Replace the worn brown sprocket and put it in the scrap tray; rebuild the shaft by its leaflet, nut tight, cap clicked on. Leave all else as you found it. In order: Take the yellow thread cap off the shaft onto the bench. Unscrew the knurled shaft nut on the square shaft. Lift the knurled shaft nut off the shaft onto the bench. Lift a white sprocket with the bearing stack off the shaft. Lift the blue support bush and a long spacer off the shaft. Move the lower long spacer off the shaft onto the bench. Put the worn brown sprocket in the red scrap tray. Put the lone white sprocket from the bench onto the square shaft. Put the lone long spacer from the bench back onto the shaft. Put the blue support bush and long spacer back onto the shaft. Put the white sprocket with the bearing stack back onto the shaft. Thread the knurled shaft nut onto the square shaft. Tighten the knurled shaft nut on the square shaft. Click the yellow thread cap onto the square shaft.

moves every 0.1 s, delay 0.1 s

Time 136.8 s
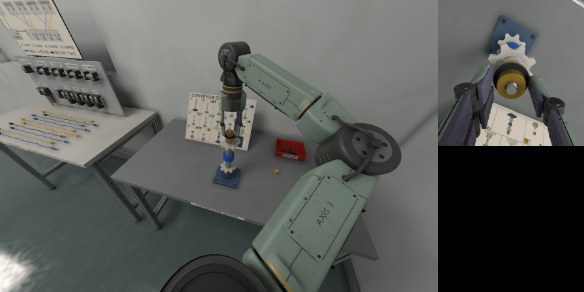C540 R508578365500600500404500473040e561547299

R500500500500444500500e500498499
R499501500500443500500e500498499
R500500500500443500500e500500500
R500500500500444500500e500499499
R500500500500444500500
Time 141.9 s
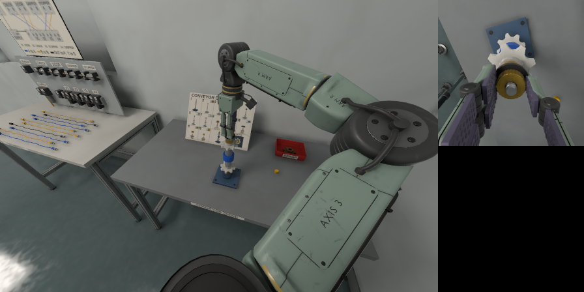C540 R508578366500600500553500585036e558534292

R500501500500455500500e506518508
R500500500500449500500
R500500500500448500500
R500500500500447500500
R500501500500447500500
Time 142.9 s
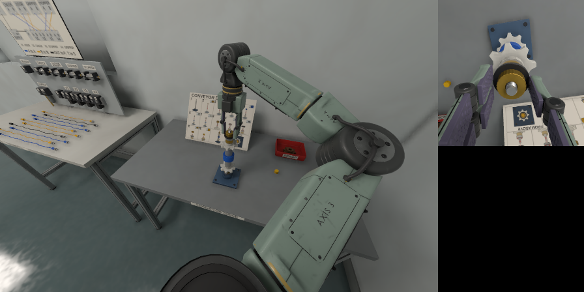C540 R509579365500600500407500536040e561547298

R500500500500448500500e500500500
R499500500500447500500e500498499
R500500500500448500500
R500500500500448500500e500500500
R500501500500449500480e500498499
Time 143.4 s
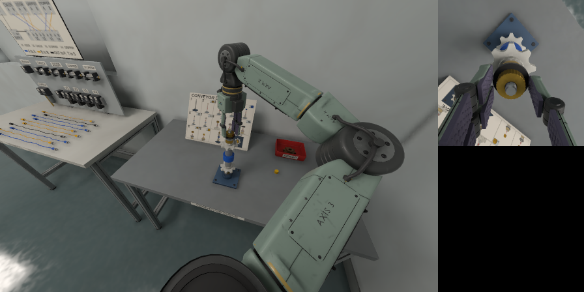C540 R508579365500600500412500452040e561547298

R500500500500462500500
R500499500500479500500
R500500500500504500500
R500500500500526500500
R500500500500540500500
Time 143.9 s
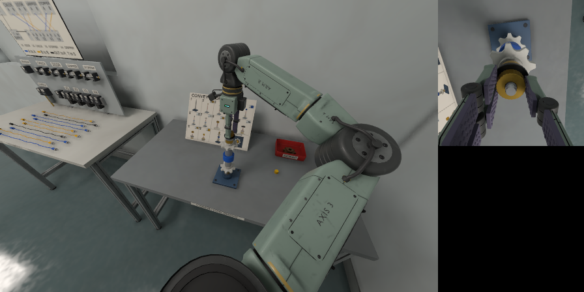C540 R508579365500600500455500411030e561547298

R500500500500547500500
R500500500500549500500
R500500500500550500500
R500500500500549500500
R500500500500550500500e498495498
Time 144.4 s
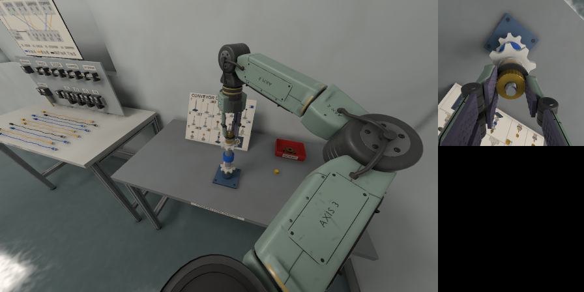C540 R508579366500600500404500474030e560540295

R500500500500549500500e499499499
R500499500500549500500e500503502
R500499500500551500500
R500499500500550500500e500500500
R500499500500549500500e500502502
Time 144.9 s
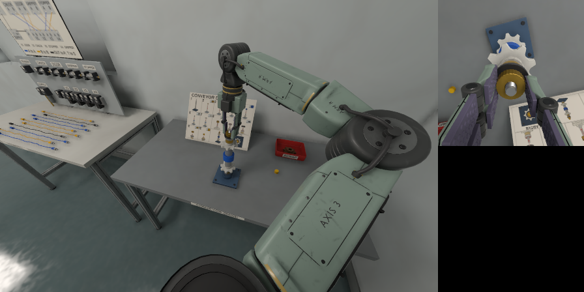C540 R508579365500600500415500553030e560538294

R500499500500549500500e500499500
R500499500500550500500e500500500
R500499500500547500500
R500499500500531500500
hold
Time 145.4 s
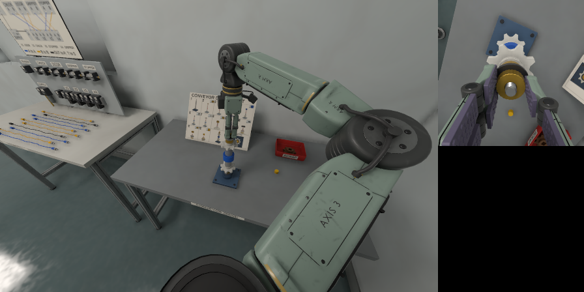C540 R508579366500600500498500600031e560538294

hold
hold
R500499499500517500500e500499499
R500499499500532500500e501504502
R500499499500535500500
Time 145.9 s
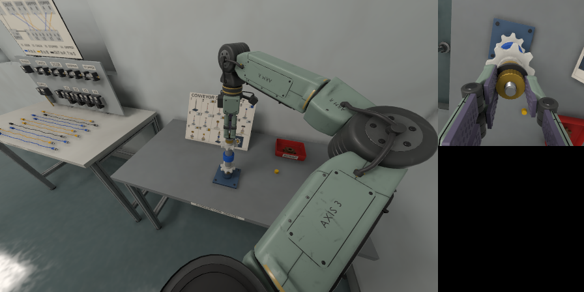C540 R508579366500600500516500599030e559536293

R500500500500532500500
R500500500500520500500
hold
hold
R500500499500501500514
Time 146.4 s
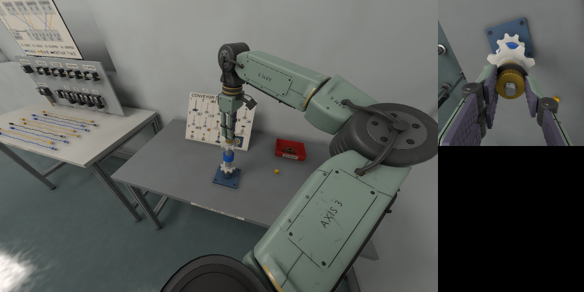C540 R508579366500600500556500583030e559535292

hold
hold
hold
R500499500
R500494500
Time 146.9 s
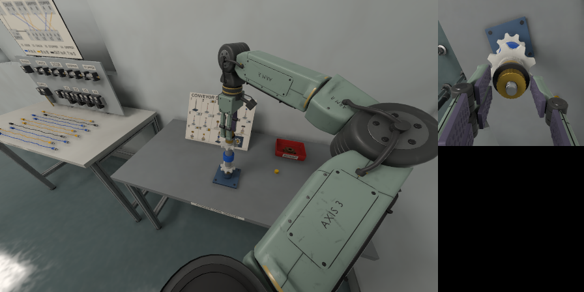C540 R509579365500600500556500583044e559535292

R500487500e498499502
R500481500e497496501
R502480498
R509487492
R517500487
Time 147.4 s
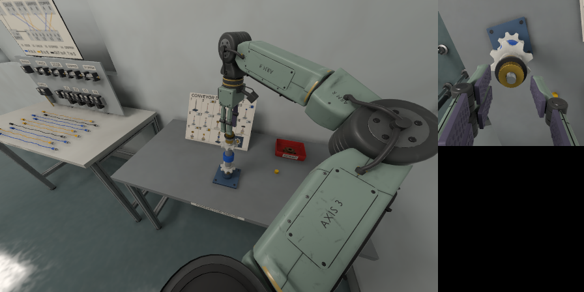C540 R509572365500600500556500583044e558533292

R527516485
R534528485
R538535488
R539538492499500500496
R539539497
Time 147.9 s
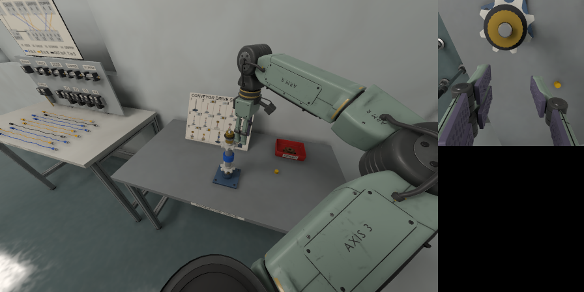C540 R523581358500600501556499583044e568538281

R537539500
R537539503500500500500e515526490
R538540506
R537538510
R536538511
